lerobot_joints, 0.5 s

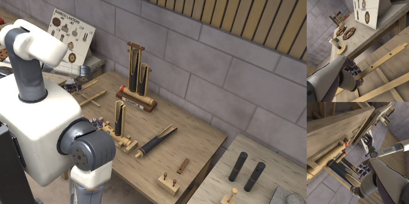R joints -20 9 -54 113 -87 -31 -19, 369 49 175, 97 -23 1, 23 97 -11, 47, tips 15 16 124, 21 77 126, 4 78 125, -12 78 122, -27 80 109. L joints 61 53 -88 82 44 -88 128, 537 453 82, 0 0 -100, -2 -100 0, 12, tips 16 -33 124, 21 -60 126, 3 -60 125, -12 -68 122, -27 -70 109. Torso joints 737. Base. Camera -249 -607 1133, 64 41 -65, 61 -79 10
{"right_j1.pos": -19.8, "right_j2.pos": 9.3, "right_j3.pos": -54.2, "right_j4.pos": 113.4, "right_j5.pos": -87.3, "right_j6.pos": -30.9, "right_j7.pos": -18.9, "right_grip.pos": 48, "right_thumb_x.pos": 14.7, "right_thumb_y.pos": 15.9, "right_thumb_z.pos": 124.2, "right_index_x.pos": 21.0, "right_index_y.pos": 77.3, "right_index_z.pos": 125.7, "right_middle_x.pos": 3.9, "right_middle_y.pos": 77.5, "right_middle_z.pos": 125.1, "right_ring_x.pos": -12.4, "right_ring_y.pos": 77.6, "right_ring_z.pos": 121.9, "right_little_x.pos": -27.5, "right_little_y.pos": 79.9, "right_little_z.pos": 109.1, "left_j1.pos": 60.7, "left_j2.pos": 53.1, "left_j3.pos": -88.1, "left_j4.pos": 81.9, "left_j5.pos": 43.5, "left_j6.pos": -88.0, "left_j7.pos": 127.8, "left_grip.pos": 12, "left_thumb_x.pos": 15.5, "left_thumb_y.pos": -33.2, "left_thumb_z.pos": 124.0, "left_index_x.pos": 20.8, "left_index_y.pos": -60.0, "left_index_z.pos": 126.0, "left_middle_x.pos": 3.3, "left_middle_y.pos": -59.7, "left_middle_z.pos": 124.8, "left_ring_x.pos": -12.4, "left_ring_y.pos": -68.3, "left_ring_z.pos": 121.9, "left_little_x.pos": -27.3, "left_little_y.pos": -70.3, "left_little_z.pos": 109.4, "t1.pos": 736.6, "forward.pos": 0.0, "left.pos": 0.0, "turn_left.pos": 0.0}

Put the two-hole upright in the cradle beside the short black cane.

{"right_j1.pos": -19.8, "right_j2.pos": 9.3, "right_j3.pos": -54.2, "right_j4.pos": 113.4, "right_j5.pos": -87.4, "right_j6.pos": -30.9, "right_j7.pos": -18.9, "right_grip.pos": 48, "right_thumb_x.pos": 14.9, "right_thumb_y.pos": 15.8, "right_thumb_z.pos": 124.1, "right_index_x.pos": 21.0, "right_index_y.pos": 77.2, "right_index_z.pos": 125.8, "right_middle_x.pos": 3.9, "right_middle_y.pos": 77.4, "right_middle_z.pos": 125.1, "right_ring_x.pos": -12.4, "right_ring_y.pos": 77.4, "right_ring_z.pos": 121.8, "right_little_x.pos": -27.6, "right_little_y.pos": 80.1, "right_little_z.pos": 109.2, "left_j1.pos": 61.4, "left_j2.pos": 60.8, "left_j3.pos": -87.7, "left_j4.pos": 95.6, "left_j5.pos": 42.8, "left_j6.pos": -81.1, "left_j7.pos": 130.3, "left_grip.pos": 0, "left_thumb_x.pos": 15.7, "left_thumb_y.pos": -43.4, "left_thumb_z.pos": 121.1, "left_index_x.pos": 20.6, "left_index_y.pos": -54.6, "left_index_z.pos": 124.3, "left_middle_x.pos": 3.6, "left_middle_y.pos": -55.5, "left_middle_z.pos": 122.9, "left_ring_x.pos": -12.4, "left_ring_y.pos": -69.0, "left_ring_z.pos": 121.8, "left_little_x.pos": -27.3, "left_little_y.pos": -70.5, "left_little_z.pos": 109.4, "t1.pos": 736.8, "forward.pos": 0.0, "left.pos": -0.1, "turn_left.pos": 0.0}
